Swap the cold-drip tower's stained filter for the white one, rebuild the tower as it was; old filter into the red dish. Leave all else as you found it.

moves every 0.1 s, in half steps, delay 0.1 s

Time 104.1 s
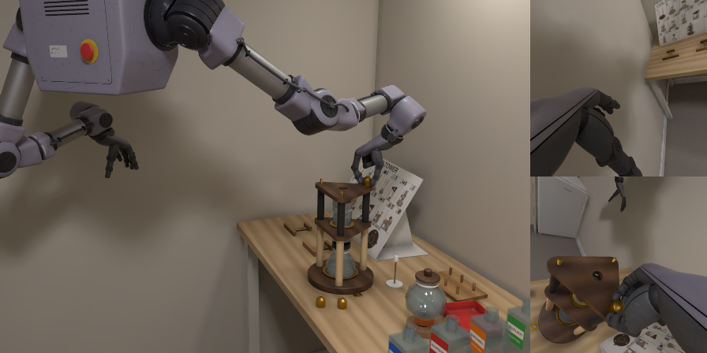C516 R573601595501600499423501564021t517529624i522565625m505566625r488542556l473539551e528545537 L383603640501600500452500412096t515512623i526395624m505394625r484394622l460398603e334569549

R497498500503612500500t500497500i500502500m500503500
R496498502501612501500m500502500
R497498503503614500500
R499500504503614500500t499499500i500501500r500499504l500499503
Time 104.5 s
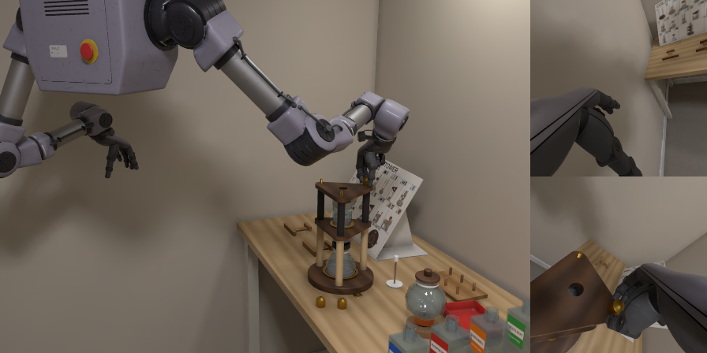C516 R573601594500600498487502599026t517527624i522568625m505568625r488542556l473539551e523555513 L383603640501600500452500412096t515512623i526395624m505394625r484394622l460398603e334569549

R499500504504616498500t498499500i500501500m500501500r500499505l500499505
R500500503501614499500t498498500i500501500r500498506l500499506
R500500503500614497500i500501500r500499506l500499505
R502498504500614497500
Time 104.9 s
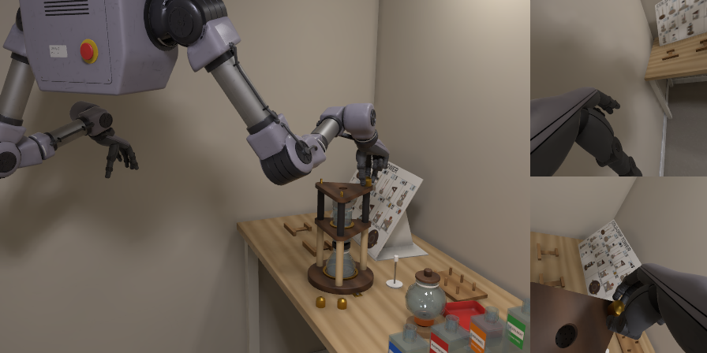C516 R572601595499600500563501578028t516526624i522569626m505569625r489540561l473538556e509565512 L383603640501600500452500412096t515512623i526395624m505394625r484394622l460398603e334569548

R502500504500614497500l500500502
R501500501499616499500r500500501
R501500501499616499500t500502500i500496500m500497500r500500501
R503498503499614499500t500504500i499494500m500495500
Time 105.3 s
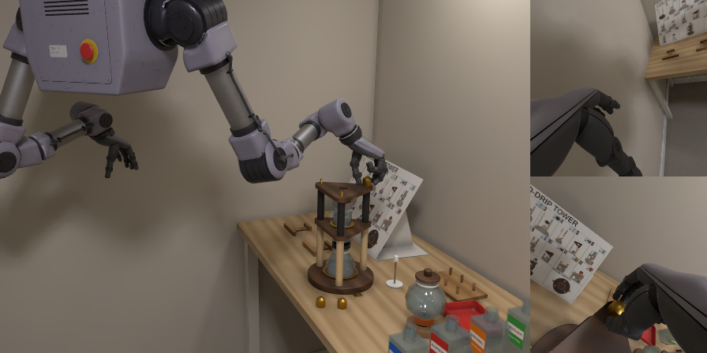C516 R572601595499600501600501509030t515525624i522569626m505569625r489540565l473537559e497569531 L383603640501600500452500412096t515512623i526395624m505394625r484394622l460398603e334569548

R503498503499614499500m500495500
R503498503499616499500t500503500i500496500m500495500
R500498500497594500500t500503500i500499500m500499500
R499498499497554500500t500503500m500499499
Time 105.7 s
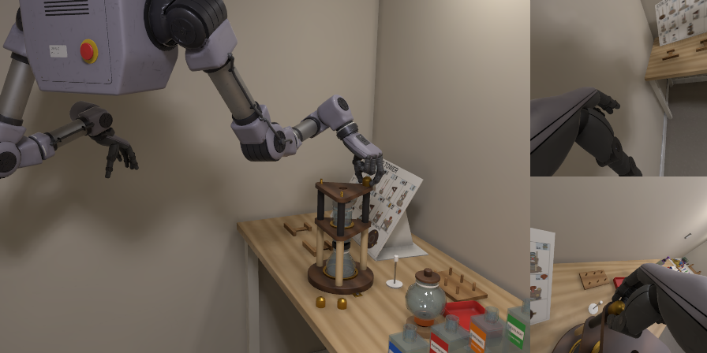C516 R573601596500600501576501435021t515528624i522564626m505565626r489540566l473538559e499561551 L383603640501600500452501412096t515512623i526395624m505394625r484394622l460398603e334569548

Ri500496499m500496498
Rt501511497i499491497m500492497r500500498l500500498
Rt501515495i499489497m500491497r500500497
R499500501500480500500t501518494i499489497m500491497r500500497l500500497
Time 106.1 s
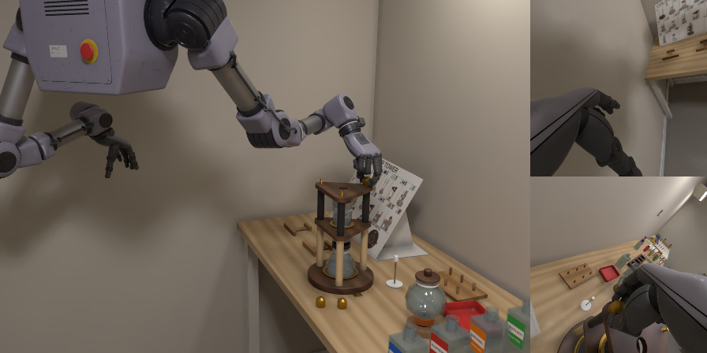C516 R573601595500600500558500419019t515529624i522563626m505564625r489540566l473538559e502556557 L383603640501600500452500412096t515512623i526395624m505394625r484394622l460398603e334569548

R499500501500438500500t502519493i499488496m500490496r500500497
R499500501500404500500t502517494i499489496r500500497l500500498
R497500500500390500500t501514496i499490497m500492497r500500497l500500498
R499500499500386500500t501516495i499489497m500491497r500500497l500500498
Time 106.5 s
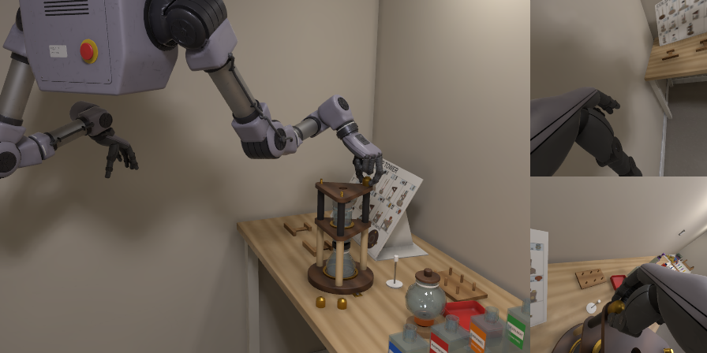C516 R573601596500600500584500446017t515530624i522562625m505564625r489540562l473538556e498563548 L383603640501600500452500412096t515512623i526395624m505394625r484394622l460398603e334569549

R499500499500388500500t502519493i499488496r500501497l500501498
R499500499500384500500t502520493m500490496r500501497l500501498
R499500499501386501500l500501498
R499500499501386501500r500501498
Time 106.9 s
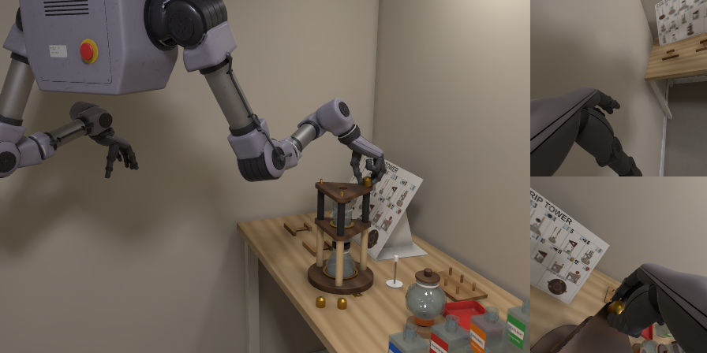C516 R572601596500600499597500523017t516530624i522562625m505563625r488541558l473538553e498569528 L383603640501600500452500412096t515512623i526395624m505394625r484394622l460398603e334569549

R500500497501386501500
R500500497500386503500r500502499l500501499
R500500497500386503500
R503500497500386503500
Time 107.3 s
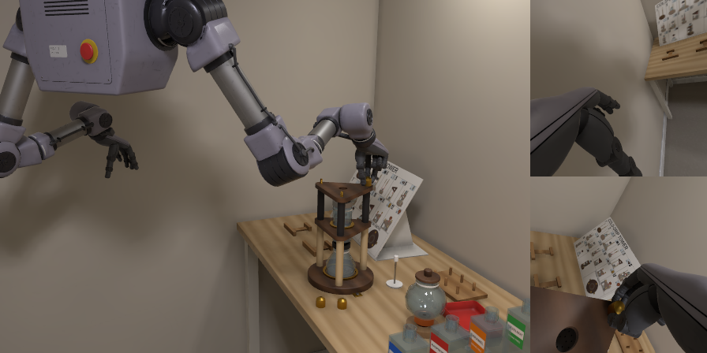C516 R572601595501600499550500586017t516530624i522562625m505563625r488542556l473539552e511564511 L383603640501600500452500412096t515512623i526395624m505394625r484394622l460398603e333569549

R503500497500388503500
R503500497500388503500
R506500497500388503500
R504500498500392503500
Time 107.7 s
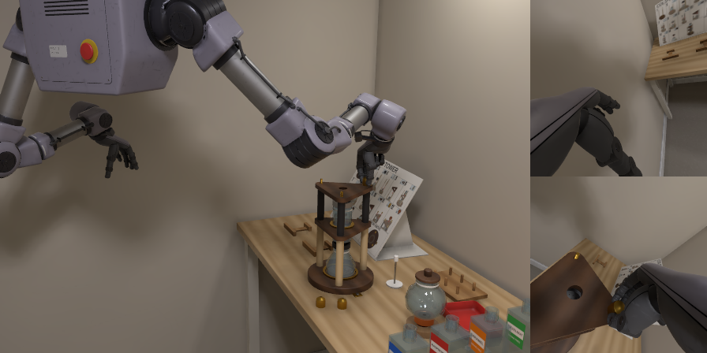C516 R572601595501600500472501596017t516530624i522562625m505562625r488543556l472540551e524554516 L383603640501600500452500412096t515512623i526395624m505394625r484394622l460398603e334569548

R504500498499402501500
R504500498499410501500t499517495i499489497m500493498l500501500
R501498499497440503500t499507498i500495499m500497499
R500498500496478502500t500499500i500499500m500499500l500499500
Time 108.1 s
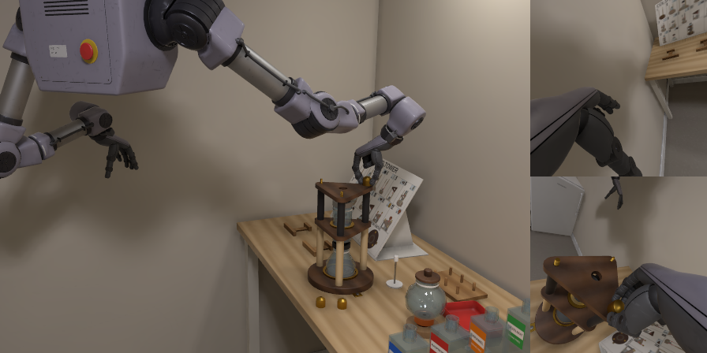C516 R573601595501600502416500555017t517531623i522563626m505563625r488543556l472540551e529542540 L383603640501600500452500412096t515512623i526395624m505394625r484394622l460398603e334569548

R500500500496526499500t500499500i500500499m500500499l500499500
R501500499497564500500t500499500m500500499
R498500496499588501500t500499500i500500499m500501500
R499500499500602500500t500498500i500501500m500502500
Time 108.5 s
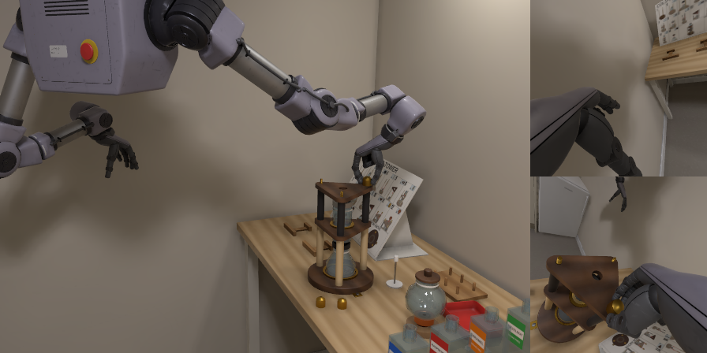C516 R573601595501600500422501563021t517529624i522566626m505564625r488543556l472539551e528545537 L383603640501600500452500412096t515512623i526395624m505394625r484394622l460398603e334569549

R496500499501610501500t500496500i500503500m500504500
R494500500501616501500t500497500
R497500503501614501500r500499501l500500501
R499500504503616500500t499499500i500501500r500498505l500499504
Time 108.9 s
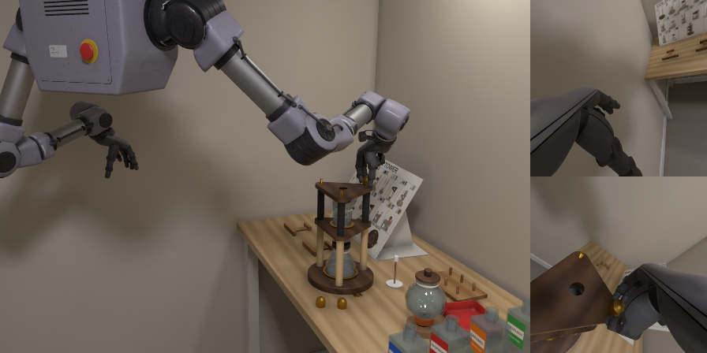C516 R573600595501600499485501599028t517525624i522568625m505568625r488543556l472539551e523555513 L383603640501600500452500412096t515512623i526395624m505394625r484394622l460398603e334569549

R499500501503614500500r500497506l501498505
R500500503503616500500t498499500r500498506l500498505
R501502501500614500500r500499505l500499504
R501502501499616499500t499500501r500500504l500500503
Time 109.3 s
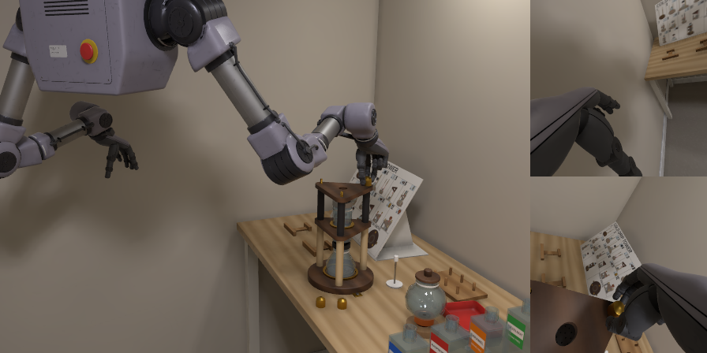C516 R572600595500600500560500580029t516525624i522569626m505569625r489540562l473537556e509565512 L383603640501600500452500412096t515512623i526395624m505394625r484394622l460398603e334569548

R501502501499618499500
R502500504499618499500
R503500503497618500500t500502500i500497500m500498500r500500501l500500501
R501500501497614500500t500506500i499494500m500496500
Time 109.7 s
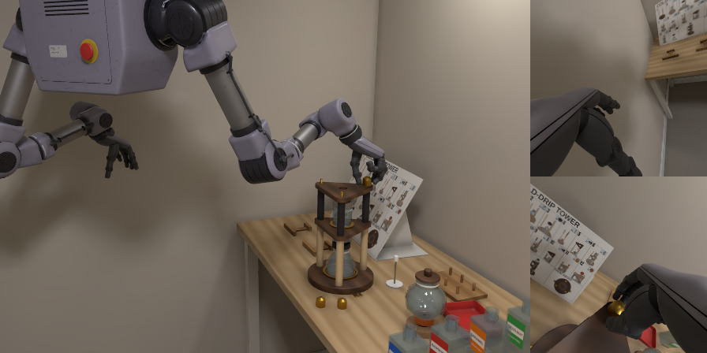C516 R572600595500600501599500511030t515524625i522569626m505569625r489540565l473537559e497569530 L383603640501600500452500412096t515512623i526395624m505394625r484394622l460398603e334569548

R503500500499614499500t500506500m500496500
R501500501499616499500t500506500i500495500m500496500
R500498500497598500500t500503499i500498499m500499500
R500498500497560500500t501511496i500495498m500495498r500500498l500500498
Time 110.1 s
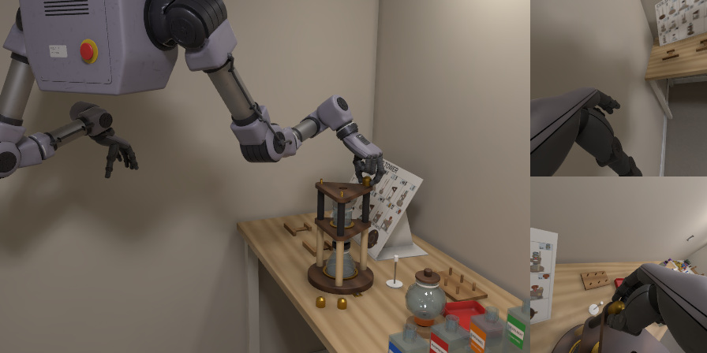C516 R573601596500600502577501437021t515529625i522564626m505566625r489540566l473537560e499561550 L383603640501600500452501412096t515512623i526395624m505394625r484394622l460398603e334569548

R499500499497506500500t502518494i499491497m500490496r500500497
R496500499499446501500t502516495m500491496r500500497l500500497
R497500497499406501500m500491496r500500497
R497500497500388500500t501517494i499491497m500490495r500500497l500500498
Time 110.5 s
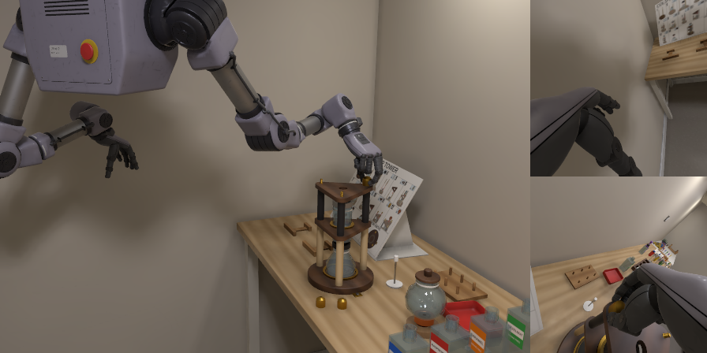C516 R573600596500600501570501429017t516532624i522563625m505565625r489540563l473537558e500559553 L383603640501600500452500412096t515512623i526395624m505394625r484394622l460398603e334569548

R497500497499388499500t500519493i499490497m500489496r500500497l500500498
R497500497499386499500m500490496r500500497l500500498
R498500496500384500500r500501497l500500498
R500500494500386500500t499519493r500501497l500501498
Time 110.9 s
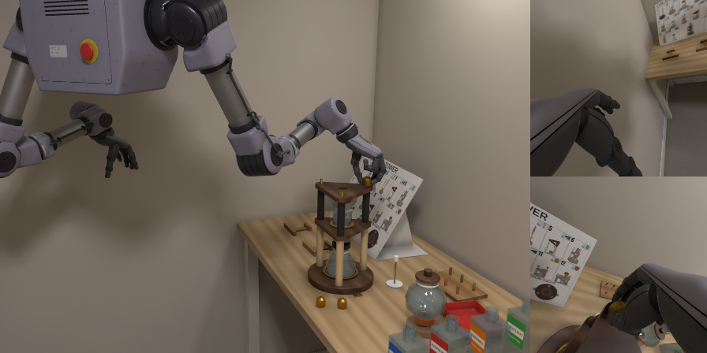C516 R572600596500600500600500501016t517532624i522562625m505565625r489540560l473537555e497569534 L383603640501600500452500412096t515512623i526395624m505394625r484394622l460398603e334569549

R501500496500384500500
R501500496500386500500
R503500494501384501500r500501499l500501498
R504500496501384501500
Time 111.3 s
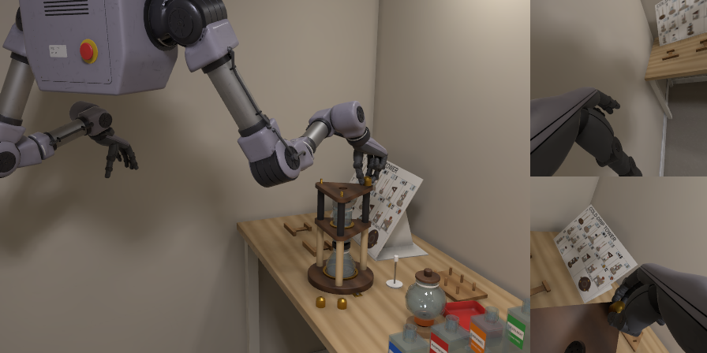C516 R572600596500600499569501573016t516531624i522561625m505564625r488541557l473538553e507567515 L383603640501600500452500412096t515512623i526395624m505394625r484394622l460398603e333569549

R504500496501384501500
R506500497501388501500
R508500497501386501500r500501500l500501499
R508500497501384501500
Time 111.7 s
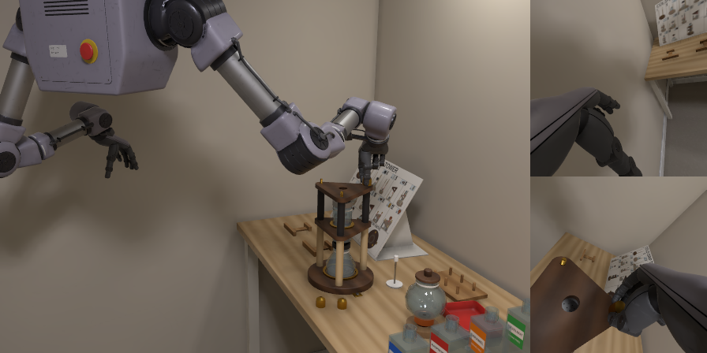C516 R572601595500600499496501600016t516531624i522561625m505564624r488542556l472539551e521557511 L383603640501600500452500412096t515512623i526395624m505394625r484394622l460398603e334569548

R508500500501388501500
R507500501500398500500
R506500503500410500500t498517494i499491497m500491496
R503498503500434500500t499507498i500496499m500496499
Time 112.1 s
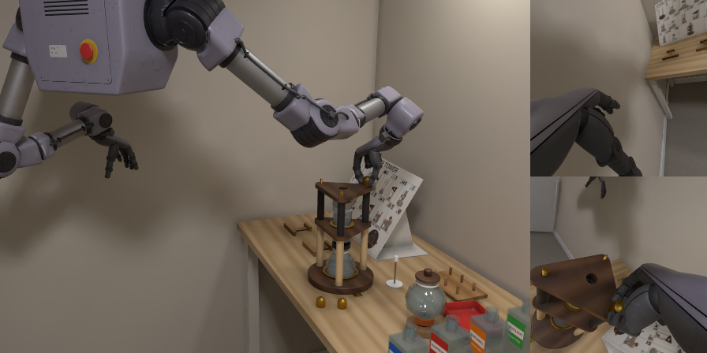C516 R572600594500600500427500569016t517532623i522563625m505565625r488543556l472540550e528546533 L383603640501600500452500412096t515512623i526395624m505394625r484394622l460398603e334569548

Rt500499500i500499500m500499500
R502498504499520499500i500500499m500500499
R502500504499560499500t500499500i500501500m500500499
R500500500500586500500t499500500m500501500
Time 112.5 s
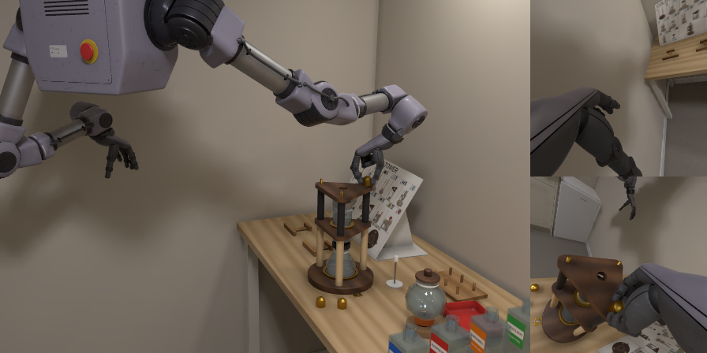C516 R573600595500600500414500551020t517530624i522565626m505566625r488543556l472540550e529540543 L383603640501600500452500412096t515512623i526395624m505394625r484394622l460398603e334569548

R497500500501602499500t499499500i500501500m500502501
R496500502503610500500t500497500i500501500m500503501
R496500502503614500500i500501499
R497498503503614500500m500501500
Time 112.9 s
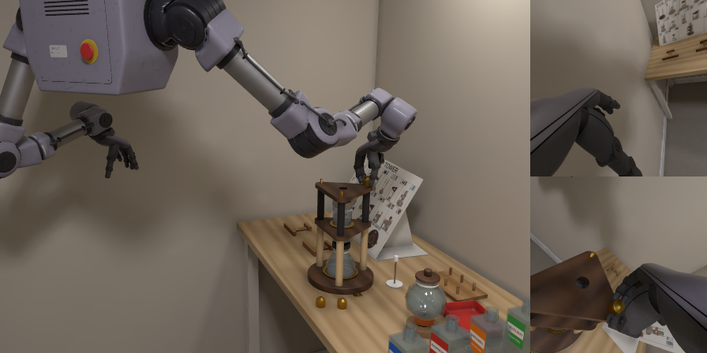C516 R573600595501600499464502593024t516528624i522567625m505568625r488543556l472540550e525553519 L383603640501600500452500412096t515512623i526395624m505394625r484394622l460398603e334569549

R497498503503612500500t499499500i500502500r500499503l500499503
R499498504503614500500t499499500r500498504l500499504
R500500503501612499500t499498500r500498506l501498505
R499500504500616497500r500499505l500499505
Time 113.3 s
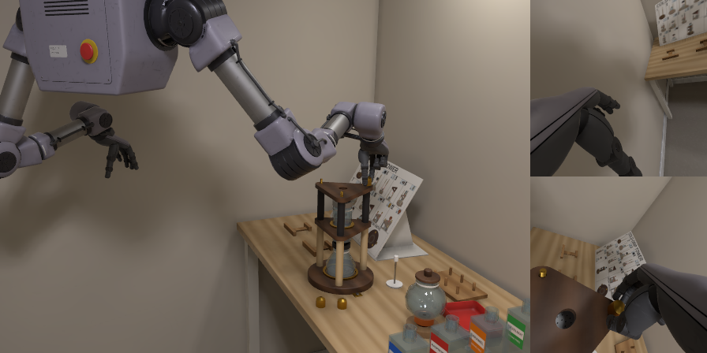C516 R572600595499600499542501591027t516526624i522569625m505569625r488542559l473539553e514562510 L383603640501600500452500412096t515512623i526395624m505394625r484394622l460398603e334569548

R500500503500616497500m500501500r500499505l500499504
R500500503500616497500l500500503
R503500503499614499500t499499501r500500502
R503498503499614499500t499501501i500498500m500498500r500500501l500500501
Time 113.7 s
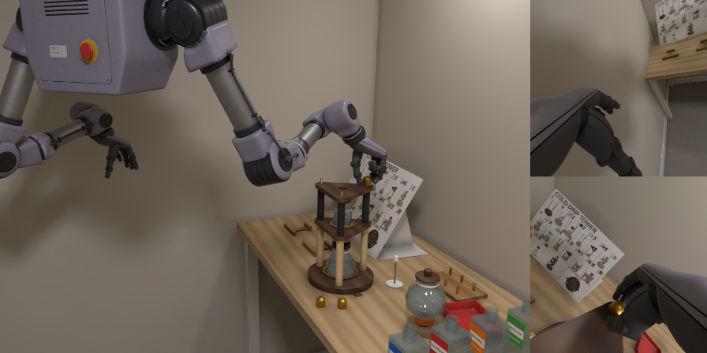C516 R572600595499600501595501532029t516525624i522569625m505569625r489540565l473538558e500569524 L383603640501600500452500412096t515512623i526395624m505394625r484394622l460398603e334569548

R503498503499616499500t499504500i500495500m500495500
R501498501499616499500t500506500
R501498501499616499500t500505500i500495500m500495500
R501498501496602499500t500502500m500496500
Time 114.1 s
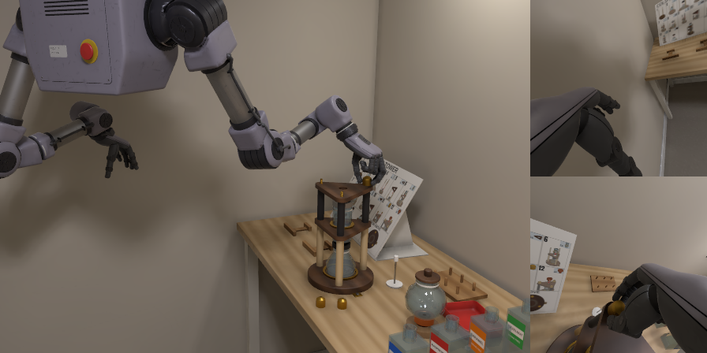C516 R573600596499600501589501455022t515528624i522565625m505566625r489540566l473538559e497564545 L383603640501600500452500412096t515512623i526395624m505394625r484394622l460398603e334569548

R500498500496562499500t501506498i500497499m500496498
R499498499497522500500t502514496i500494498m500493497r500500497l500500498
Rt502522492i499491496m500489494
Rr500500497l500500497
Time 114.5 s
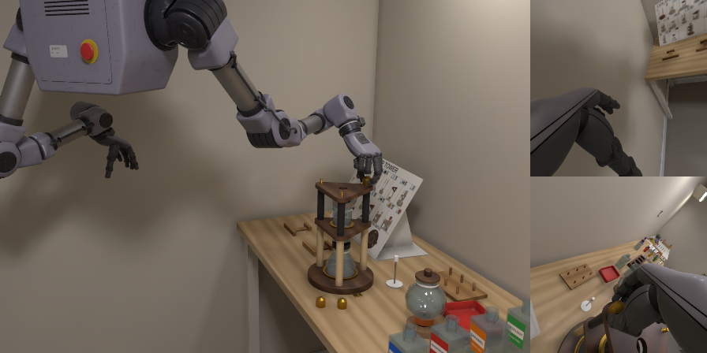C516 R573600596500600500558500419019t515530624i522563625m505565625r489540565l473538559e502556557 L383603640501600500452500412096t515512623i526395624m505394625r484394622l460398603e334569548

R499500499500486500500t501519494i499490497m500489496r500500497
R499500499500446500500t501517494l500500498
R497498500500408500500t500517495i499491498r500500497l500500498
R496500499500390500500t500516495i499492498m500490496r500501497l500500498
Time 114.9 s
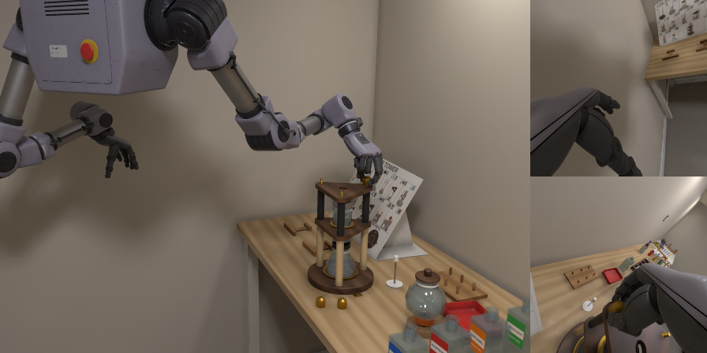C516 R573600596500600500570500429017t516531624i522562625m505564625r489540561l473538556e500559553 L383603640501600500452500412096t515512623i526395624m505394625r484394622l460398603e334569548

R497500497500388500500l500501498
R497500497500386500500r500501498l500501498
R498500496500386500500t500516495r500501498l500501498
R498500496500386500500l500501498
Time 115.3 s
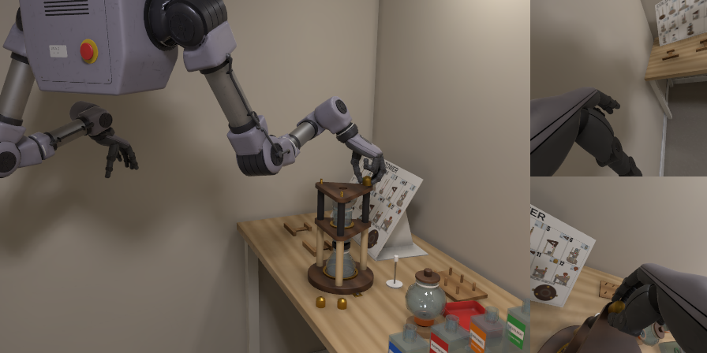C516 R572600596500600500600500499017t515531624i522562625m505564625r488541558l473539553e497569534 L383603640501600500452500412096t515512623i526395624m505394625r484394622l460398603e334569549

R500500497500384500500i500493498r500501499
R501500496501384501500
R501500496501386501500
R501500496501388501500
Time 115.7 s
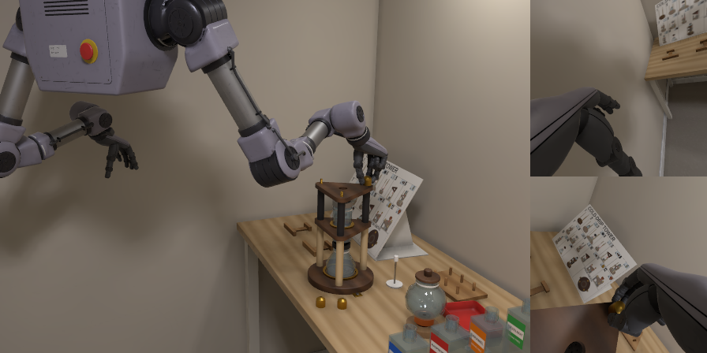C516 R572600596500600499569501572017t515530624i522562625m505564625r488542556l472539551e507567515 L383603640501600500452500412096t515512623i526395624m505394625r484394622l460398603e333569549

R504500496501384501500
R504500496501384501500
R506500497501388501500
R507500498500388500500
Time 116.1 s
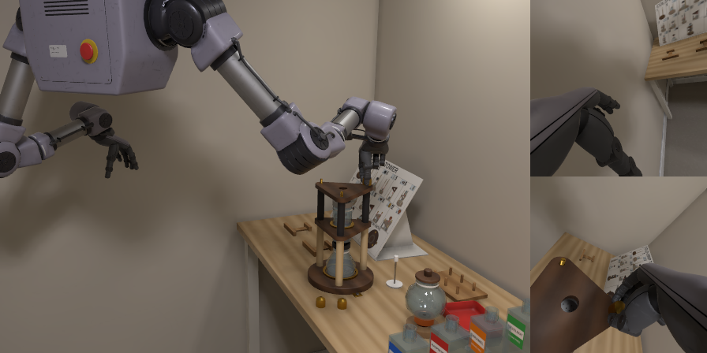C516 R572600595500600499496501600017t516530624i522562625m505564625r488542556l472539551e521557511 L383603640501600500452500412096t515512623i526395624m505394625r484394622l460398603e334569548

R507500498500388500500t499516495m500492497l500501500
R506500500500396500500
R506500500499406501500t498514496i500493498
R503498503499432501500t499506498i500497499m500496499
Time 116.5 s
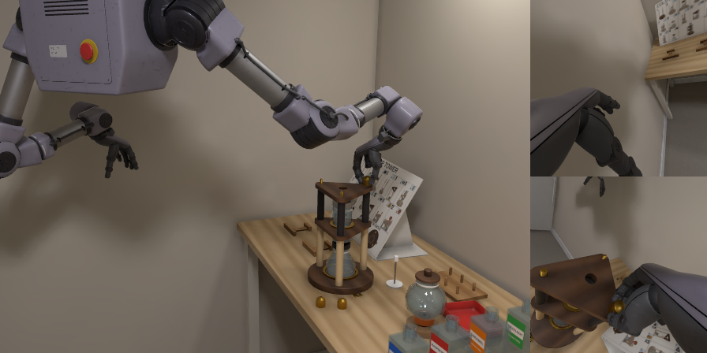C516 R572600594501600500428501570017t516531624i522563625m505564625r488542556l472540551e528547532 L383603640501600500452500412096t515512623i526395624m505394625r484394622l460398603e334569548

Rt500499500i500499500m500499500l500499500
R501500501500520500500t500499500i500499500m500500499
R501500501499560499500t500499500i500500499m500501500
R500500497499586499500i500500499
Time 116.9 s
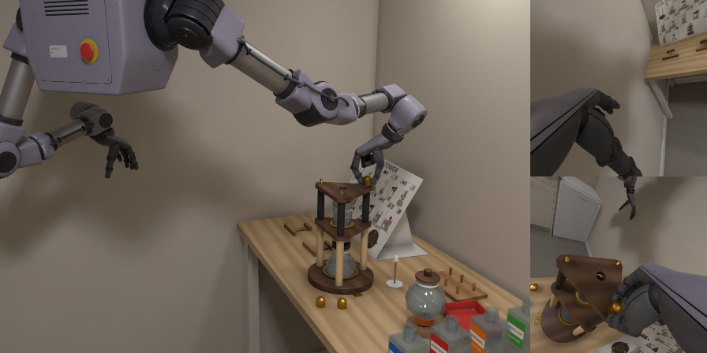C516 R573600595500600500414500551021t516529624i522565626m505564625r488542556l472540551e529541543 L383603640501600500452501412096t515512623i526395624m505394625r484394622l460398603e334569548

R499500499500600500500t500498500i500500499m500502500
R497498500503608500500t501496500i500502500m500504500
R496498502503612500500t500497500i500502500m500503500
R497500503503612500500t500498500i500502500m500501500
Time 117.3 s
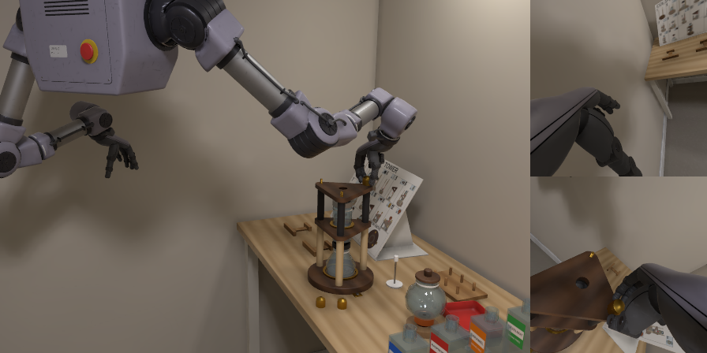C516 R573600595501600498465502594025t516527624i522567625m505567625r488542556l472539551e525553519 L383603640501600500452500412096t515512623i526395624m505394625r484394622l460398603e334569549

R497500503503612500500i500502500r500499504l500499503
R499500504503614500500r500498506l500499504
R499500504503614497500t499499500r500498507l500499505
R502500504501616499500m500501500r500499505l500499505
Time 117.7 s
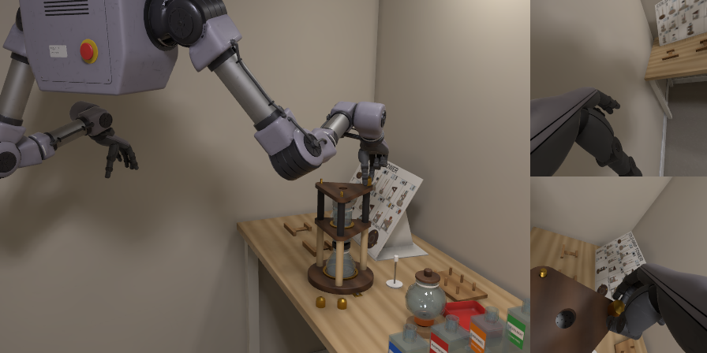C516 R572600595499600499542501591029t516525624i522569625m505569625r488541560l473539554e514562510 L383603640501600500452500412096t515512623i526395624m505394625r484394622l460398603e334569548

R500500503500614497500r500500504l500499504
R503498503499616499500
R500500503499616499500
R501500501499612499500t500502500i500498500m500498500l500500501
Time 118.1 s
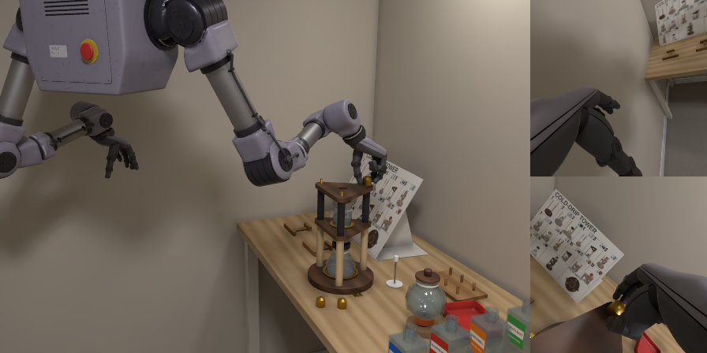C516 R572600595499600501595501532030t515525624i522570625m505570625r489540565l473537559e500569525 L383603640501600500452500412096t515512623i526395624m505394625r484394622l460398603e334569548

R501500501499612499500t500504500i500496500m500496500
R501498501499612499500i500496500m500496500
R503498503497616500500t500504500i500496500m500496500
R501498501497602500500t500503500i500495500m500496500
